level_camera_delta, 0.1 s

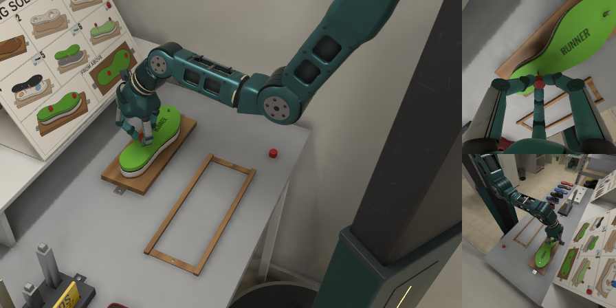R -149 836 884, 3 100 5, 100 -3 -6, 15, tips 0 -15 151, 14 8 152, -13 8 152. Base. Camera 934, 5 71 71, 100 -8 0

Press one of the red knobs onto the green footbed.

R497513504500500500499t500523486i468484476m532484476 B500500500
